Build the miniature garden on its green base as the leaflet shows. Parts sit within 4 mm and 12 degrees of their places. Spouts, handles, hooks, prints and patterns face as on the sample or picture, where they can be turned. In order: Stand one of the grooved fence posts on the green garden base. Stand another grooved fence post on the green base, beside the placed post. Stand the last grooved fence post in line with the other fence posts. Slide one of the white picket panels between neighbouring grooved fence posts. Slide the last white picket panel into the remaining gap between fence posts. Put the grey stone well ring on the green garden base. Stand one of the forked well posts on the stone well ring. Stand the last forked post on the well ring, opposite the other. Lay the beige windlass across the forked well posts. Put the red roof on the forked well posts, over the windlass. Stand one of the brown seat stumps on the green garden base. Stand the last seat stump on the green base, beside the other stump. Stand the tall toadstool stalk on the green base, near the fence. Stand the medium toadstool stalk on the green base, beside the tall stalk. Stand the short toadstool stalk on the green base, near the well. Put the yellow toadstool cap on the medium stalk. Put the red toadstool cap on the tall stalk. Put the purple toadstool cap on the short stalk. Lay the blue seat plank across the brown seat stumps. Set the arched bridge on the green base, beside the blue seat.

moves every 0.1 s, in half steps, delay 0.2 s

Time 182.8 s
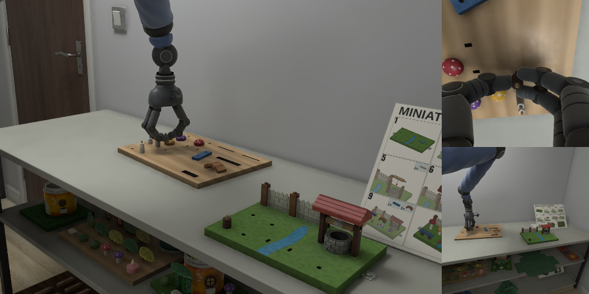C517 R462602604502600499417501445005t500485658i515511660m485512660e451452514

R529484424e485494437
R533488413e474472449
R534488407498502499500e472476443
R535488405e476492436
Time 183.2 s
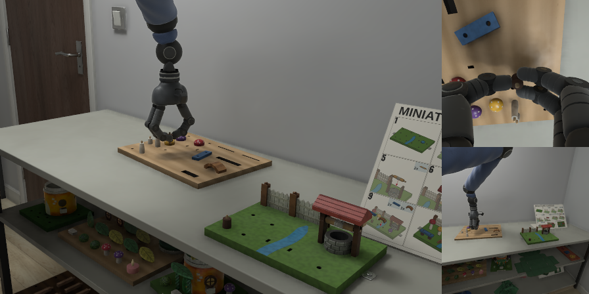C517 R468599590501600500416501446005t500485658i515511660m485512660e447450500

R539492402497502501500e478496437
R539494402e476490445
R538494404498502499500e474486453
R538494404e472482459
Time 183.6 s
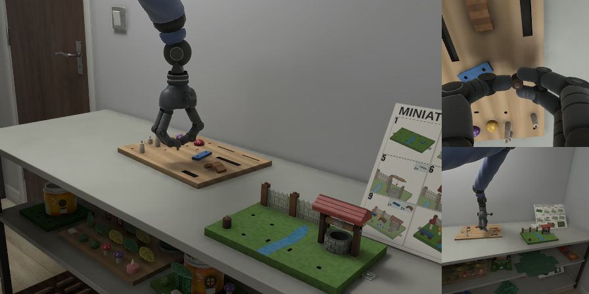C517 R476597569501600499415500447005t500485658i515511660m485512660e441447485

R537494401498502499500
R537496401
R538496404498502499500
R539496402
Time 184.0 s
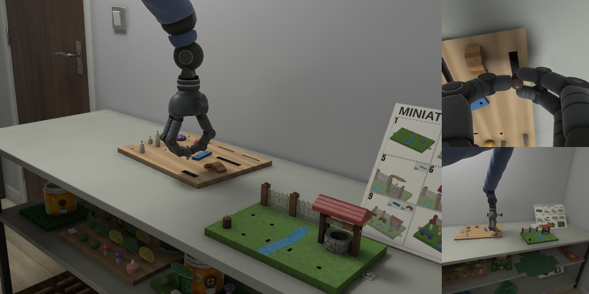C517 R485597548501600499415500448005t500485658i515511660m485512660e434442476

R538496404498502499500
R537496401
R536496403498502499500
R538496404
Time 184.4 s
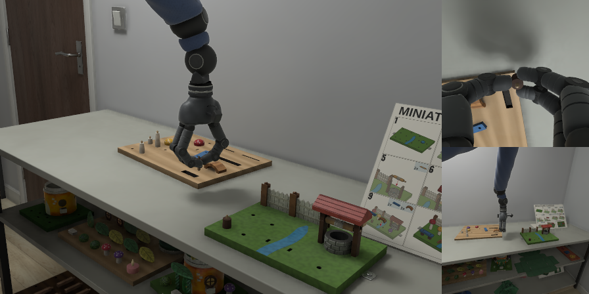C517 R494597527501600499414500449005t500485658i515511660m485512660e429438470

R539496402498502499500
R539496402500504500500
R537498401
R536498403498502499500
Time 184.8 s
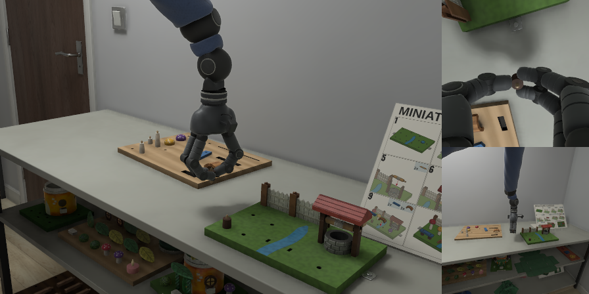C517 R502596506500600498413499450005t500485658i515511660m485512660e426437467

R538498404t500505499i500494497m500493497
R537498406
R533498413498502499500
R528498426
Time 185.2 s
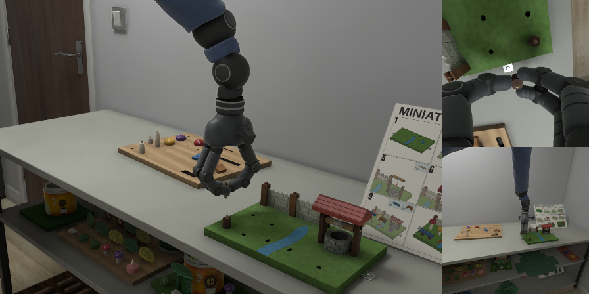C517 R511597485500600498412499452005t500484658i515511660m485512660e425439465

R521498443
R516498456
R509498471
R505500482
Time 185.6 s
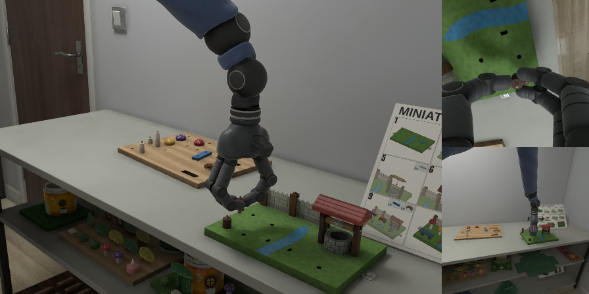C517 R517597470500600498412499452005t500484658i515511660m485511660e426441464

R500500491
hold
hold
hold
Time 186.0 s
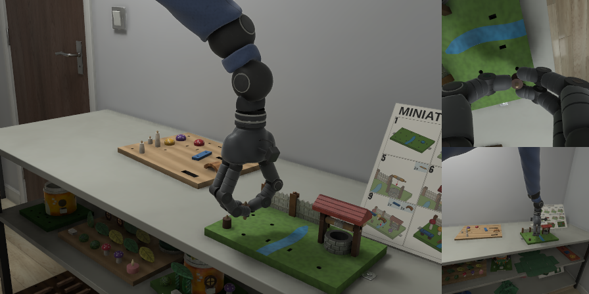C517 R518598466500600498412499452005t500484658i515511660m485511660e427442463

R497504498501502498500
R497514498
R497524498503500499500
R497528498
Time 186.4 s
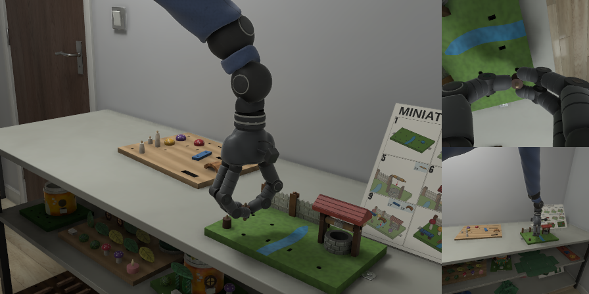C517 R518599466501600498412500453005t500484659i515511660m485511660e427443463

R496522500501500498500
R497514501
R497508501
R497506501
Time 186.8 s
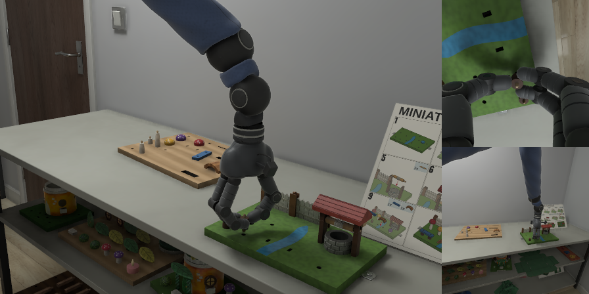C517 R518605466501600499412500453005t500484659i515511660m485511660e428446461

R498506499
R498506499
hold
hold
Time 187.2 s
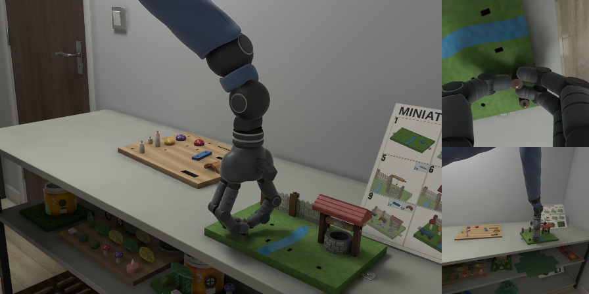C517 R518607466501600499412500453005t500484658i515511660m485511660e429447461

R498502499t500507497i500493496m500492495
Rt500510494i500490494m500489493
R498504499t500511494i500489494
R498506499m500488493
R498508499t500511495
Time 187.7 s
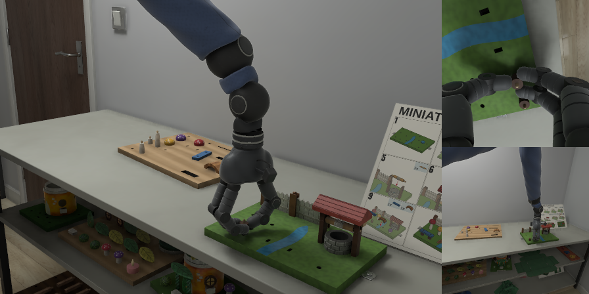C517 R518607466501600499412500453004t500485658i515511660m485511659e429448461

R498508499
R497506501
R497506501
hold
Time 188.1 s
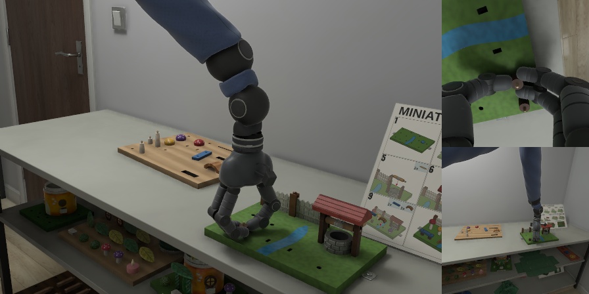C517 R518609466501600499412500453004t500485658i515511660m485511659e430449461

hold
R498502499
R498498499t500508497i500492496m500491496
R498496499t500503499i500497499m500497499
Rt500499500i500501500m500501500
Rt500498500i500502500m500502500
Rt500497500i500504500m500504500
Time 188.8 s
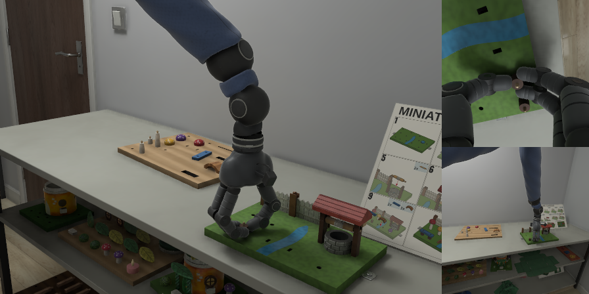C517 R518609466501600499412500453004t500484658i515511660m485511660e430449461

Rt500496500i500504500m500504500
Rt500489500i500513500m500513500
Rt500491500
Rt500495500i500508500m500508500
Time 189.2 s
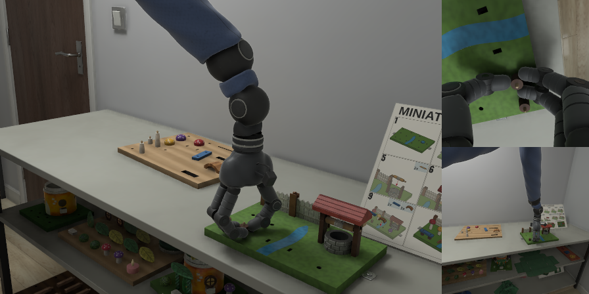C517 R518609466501600499412500453012t500480658i515515660m485515660e430449461

hold
R497496501
hold
hold
hold
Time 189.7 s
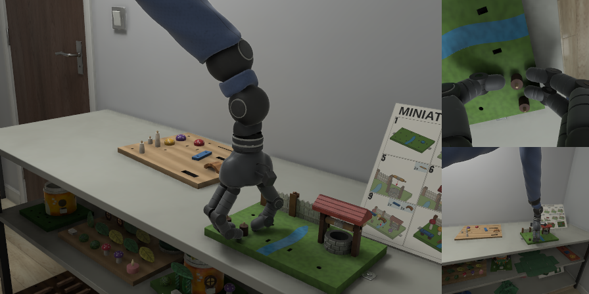C517 R518609466501600499412500453028t500474658i515524660m485525660e430448461

R496480503t500502500i500499500
R493464508500498500500t500506499i500496499m500497499
R487450523500494500500t500502500i500499500m500499500
R478444543500490500500t500505498i500496498m500496498
R470444566500486500500t500499501i500500501m500499501
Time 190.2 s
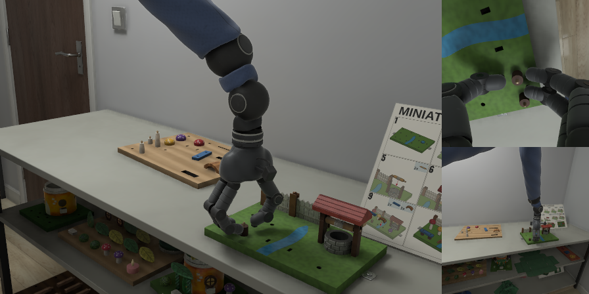C517 R517604467501600499412500452024t500477658i515523660m485524659e427444462

R461452581502482501500t500502500i500498500m500498500
R458462591502480501500t500504498i500495499m500496499
R455470596500478500500t500498501i500500501m500500501
R454476598499478502500i500502501
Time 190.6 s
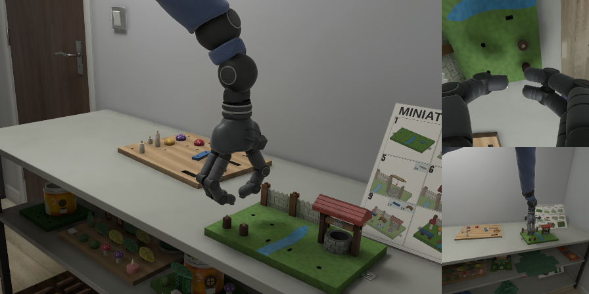C517 R511594482502600499418501442021t500478658i515521660m485522659e423434466

R454480598502478501500t500496502i500503501
R453484600502478501500
R453488600502478501500
R453490600502478501500
